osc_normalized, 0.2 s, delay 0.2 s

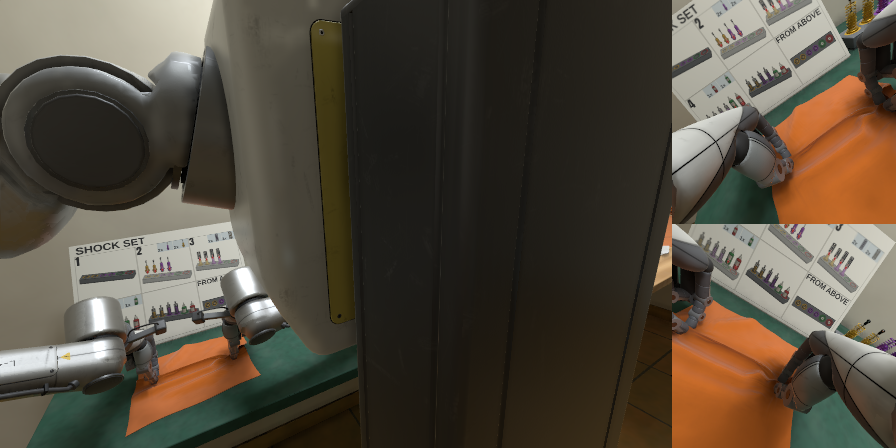R 443 152 14, -1 9 -100, 100 -4 -1, 0, tips 18 45 131, 18 61 133, 7 49 68, -11 47 60. L 453 323 14, -1 -9 -100, -100 5 1, 0, tips 18 -46 131, 19 -60 133, 7 -49 67, -11 -46 60. Base. Camera -235 195 482, 87 -43 -25, -46 -89 -6

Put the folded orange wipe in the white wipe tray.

[0.000, 0.000, 0.000, 0.000, 0.000, 0.000, 1.00, 0.007, 0.004, -0.001, 0.000, 0.000, 0.000, 0.000, 0.000, 0.000, 0.000, 0.000, 0.000, -0.001, 0.002, 0.017, 0.000, 0.000, 0.000, 1.00, 0.006, -0.012, 0.000, 0.000, 0.000, 0.000, 0.000, 0.000, 0.000, 0.000, 0.000, 0.000, 0.000, 0.000, 0.000]
